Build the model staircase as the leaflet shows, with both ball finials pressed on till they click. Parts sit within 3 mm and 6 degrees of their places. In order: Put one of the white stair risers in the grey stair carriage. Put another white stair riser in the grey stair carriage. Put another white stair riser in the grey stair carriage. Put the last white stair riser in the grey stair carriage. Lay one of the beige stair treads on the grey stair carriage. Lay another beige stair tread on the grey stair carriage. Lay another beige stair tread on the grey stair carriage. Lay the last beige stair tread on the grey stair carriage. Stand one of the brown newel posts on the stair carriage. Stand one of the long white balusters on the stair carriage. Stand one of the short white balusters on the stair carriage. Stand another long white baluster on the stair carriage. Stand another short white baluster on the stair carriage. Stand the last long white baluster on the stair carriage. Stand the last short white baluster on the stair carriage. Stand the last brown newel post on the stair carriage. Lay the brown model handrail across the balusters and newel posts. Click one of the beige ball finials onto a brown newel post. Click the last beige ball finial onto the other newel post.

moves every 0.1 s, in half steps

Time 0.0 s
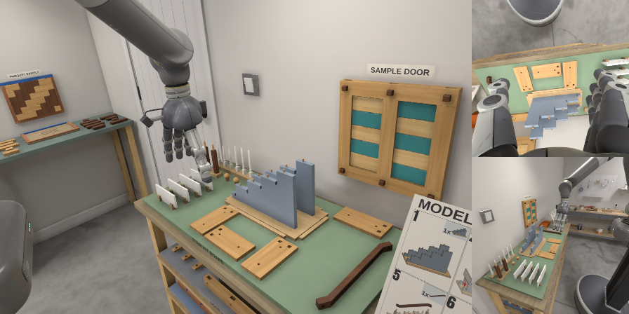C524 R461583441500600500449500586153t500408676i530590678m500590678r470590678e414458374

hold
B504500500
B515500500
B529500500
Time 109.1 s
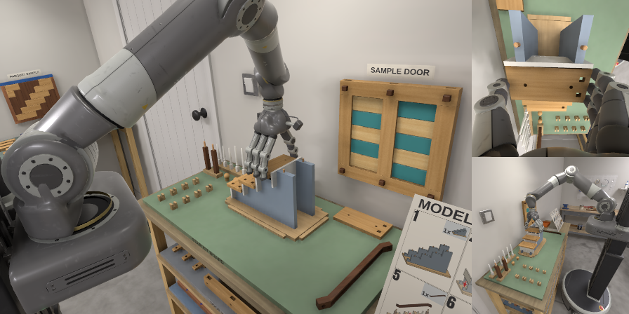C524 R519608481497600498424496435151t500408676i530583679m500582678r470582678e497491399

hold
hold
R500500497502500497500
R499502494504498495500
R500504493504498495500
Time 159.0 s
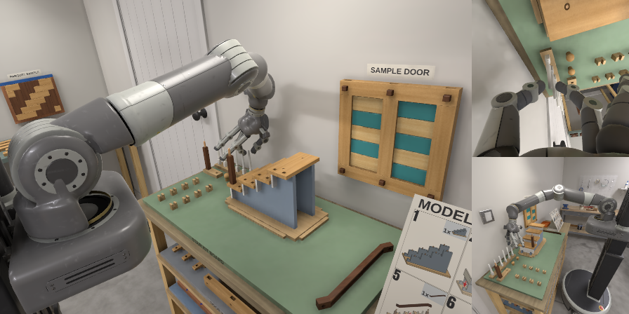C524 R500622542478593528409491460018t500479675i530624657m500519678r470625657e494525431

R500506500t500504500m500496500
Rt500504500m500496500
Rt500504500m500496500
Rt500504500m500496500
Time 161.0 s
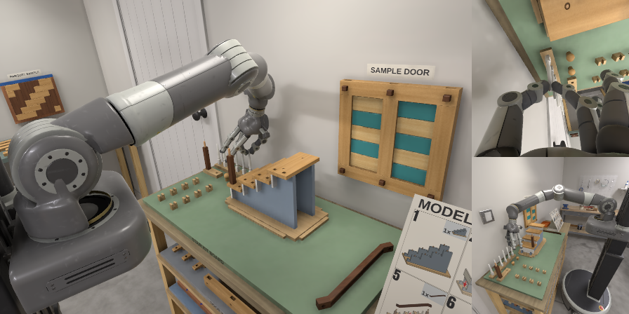C524 R500620542478593528409491460002t500487675i530600674m500511677r470599675e494525431

R498452496
R497436488
R494416468498502499500i500497501
R491402448e513418442
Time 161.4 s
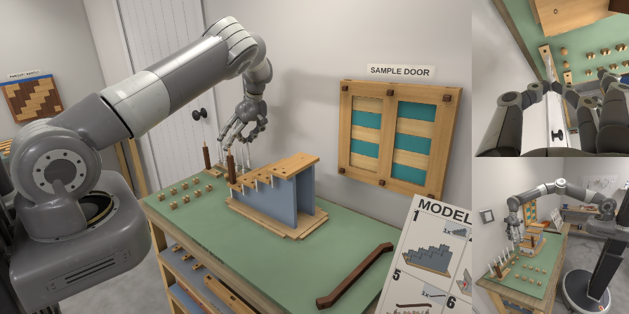C524 R498604537480594528408492461002t500487675i530595676m500511677r470599675e494514426

R487396436499502502500
R485398432
R483398433499500502500
R483396433499502502500
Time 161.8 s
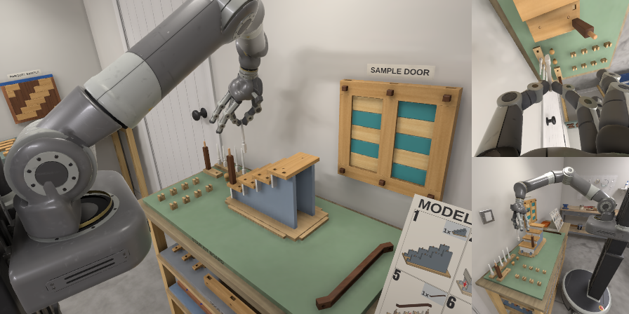C524 R495581522480594529408492463002t500487675i530594676m500511677r470599675e495494410

R484398431
R487398431499502502500
R485400432
R484404431
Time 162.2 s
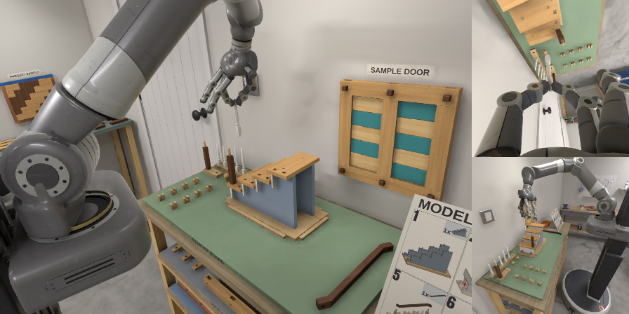C524 R492559507480593530407492464001t500487675i530594676m500511677r470599675e489477393

R484426434499500502500
R486458438
R490506450499500502500e493486455
R493548462499502502500e510504473
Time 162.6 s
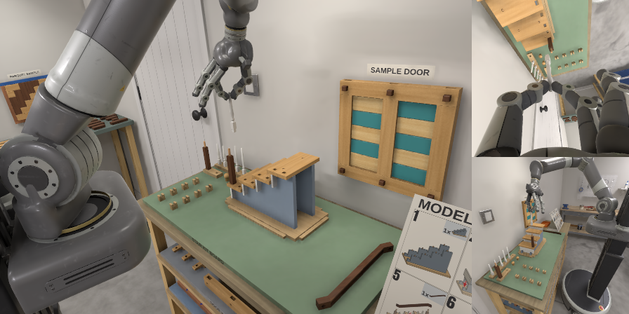C524 R489554494481593530407492465001t500487675i530594676m500511677r470599675e483469380

R498586479
R499608492
R498620496
R501620498
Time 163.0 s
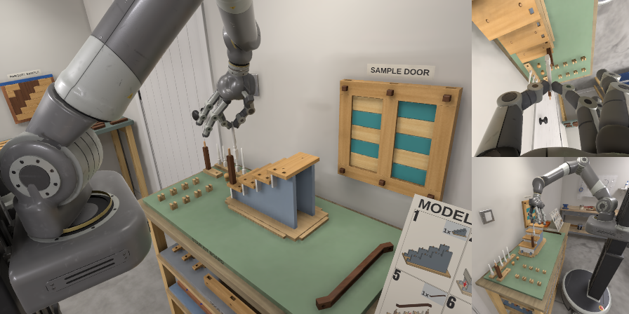C524 R489579492480594529407491466001t500487675i530594676m500511677r470599675e490475381

R501608498
R500590500
R500564500
R500542497
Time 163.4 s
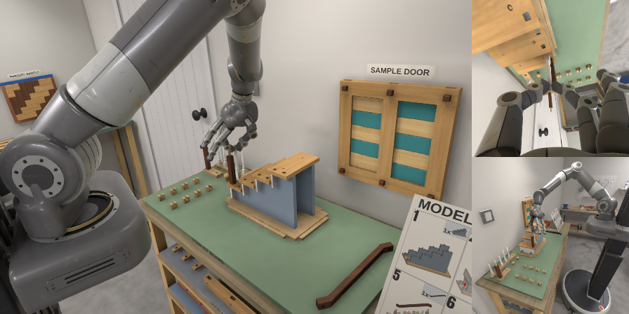C524 R489597492480593529407491466001t500487675i530594676m500511677r470599675e496483386

R500524497
R500512500
hold
R500502500
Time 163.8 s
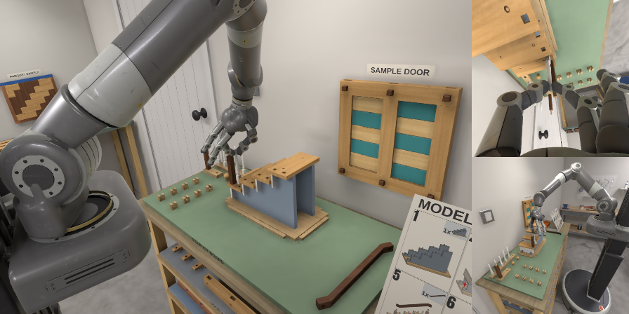C524 R489599492480593530407491466001t500487675i530594676m500511677r470599675e497484387

hold
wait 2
R501502498
R501506498
R501508498500498503500
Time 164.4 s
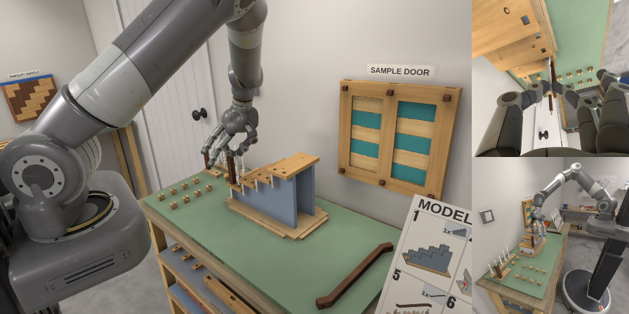C524 R489600492480593530407491465001t500487675i530594676m500511677r470599675e497485387

R501508498
R501508498
R500506500
R499504502
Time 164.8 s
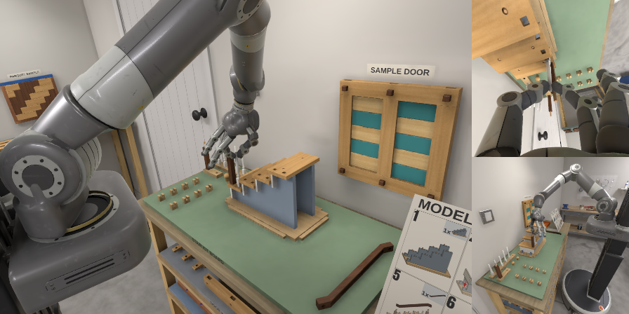C524 R489602492479593530407490465001t500487675i530594676m500511677r470599675e498486387

R500506500
R500506500
R498506499
R498506499
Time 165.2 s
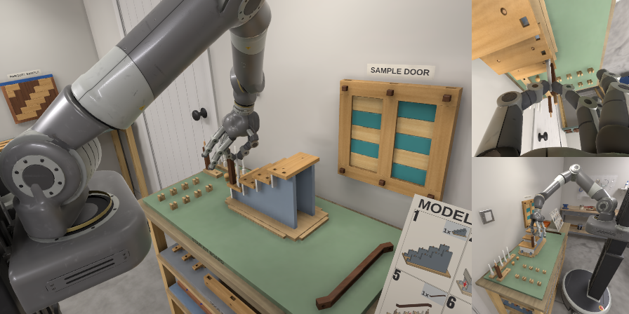C524 R489603492479593530407490465001t500487675i530594676m500511677r470599675e499487387

R500508500
R500508500
hold
hold
hold
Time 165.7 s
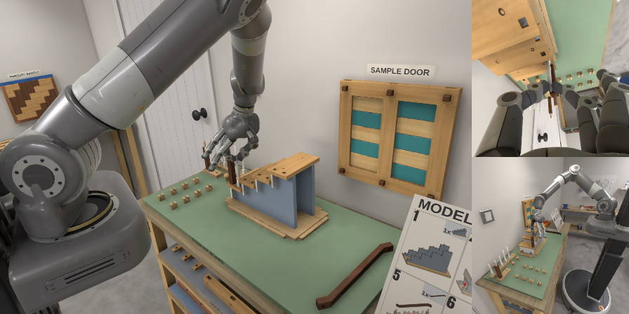C524 R489604492479593530407490465001t500487675i530594676m500511677r470599675e499488388

hold
Rt500506498m500491497
R500500500t500501500m500499500
Rt500499500m500501500
R500496500t500497500m500502500
R500482500t500496499m500503499
R499464502t500492500i500507497m500507500r500506497
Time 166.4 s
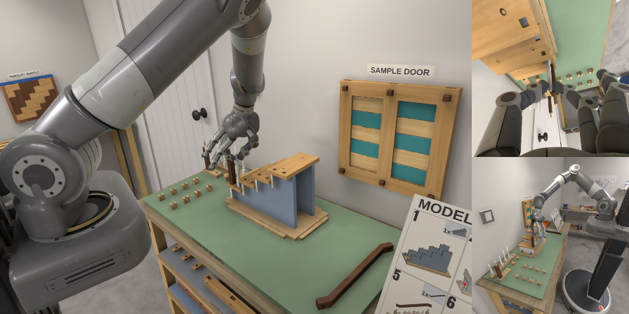C524 R489603492479593530407490465007t500484675i530594676m500514678r470599675e499487387

R498440506t500489500i500516491m500511500r500514491
R499422514i500517491r500514491
R495428534503500500500i500516490r500513491
R492450558504498501500i500513491r500513490
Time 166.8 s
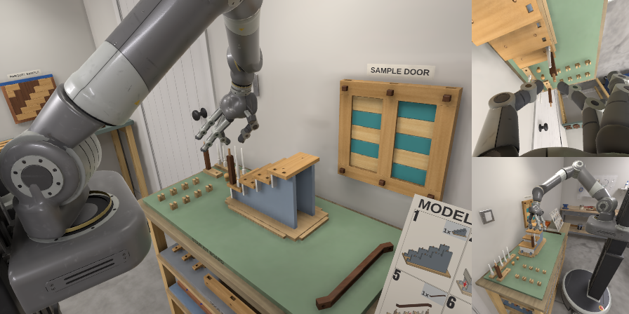C524 R488588496479593531407491465027t500474675i530612667m500524678r470613666e495481386

R488484583505498504500i500512491r500510492
R488516601505498504500r500507494
R486536607506498502500i500505496
R484544610509498502500r500502498
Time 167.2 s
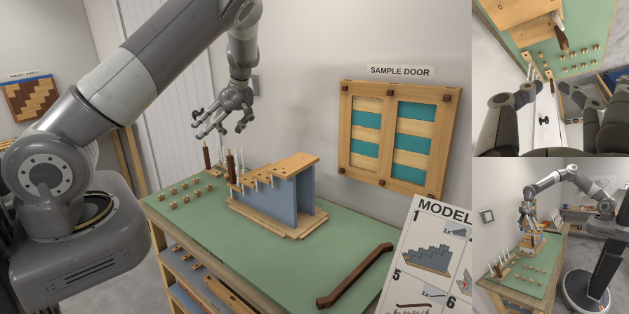C524 R486589517476591533408490463029t500473675i530624658m500525678r470623658e496490402

R484548610510498500500
R487550609509500502500
R487548609509500502500
R487550609508498499500
